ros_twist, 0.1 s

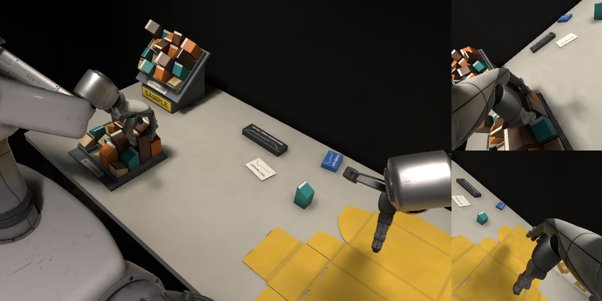R 523 -379 264, 0 0 -100, 100 0 0, 104, tips 9 -10 133, 25 112 135, 6 113 135, -11 113 131. L 533 303 108, -1 0 -100, -99 12 1, 32, tips 14 -25 134, 26 -73 135, 6 -73 135, -11 -47 60. Base. Camera -47 -393 830, 63 43 -65, 60 -80 5

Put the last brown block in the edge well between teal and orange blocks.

right_twist: {linear: {x: 0.000, y: 0.000, z: 0.000}, angular: {x: 0.00, y: 0.00, z: 0.00}}
right_gripper: {position: 0.104}
right_thumb: {thumb_x: 0.000, thumb_y: 0.000, thumb_z: 0.000}
right_index: {index_x: 0.000, index_y: 0.000, index_z: 0.000}
right_middle: {middle_x: 0.000, middle_y: 0.000, middle_z: 0.000}
right_ring: {ring_x: 0.000, ring_y: 0.000, ring_z: 0.000}
left_twist: {linear: {x: 0.000, y: -0.006, z: -0.010}, angular: {x: 0.00, y: 0.00, z: 0.00}}
left_gripper: {position: 0.018}
left_thumb: {thumb_x: -0.020, thumb_y: 0.180, thumb_z: 0.060}
left_index: {index_x: 0.010, index_y: -0.090, index_z: 0.030}
left_middle: {middle_x: 0.000, middle_y: -0.080, middle_z: 0.030}
left_ring: {ring_x: 0.000, ring_y: 0.000, ring_z: 0.000}
cmd_vel: {linear: {x: 0.000, y: 0.000}, angular: {z: 0.00}}
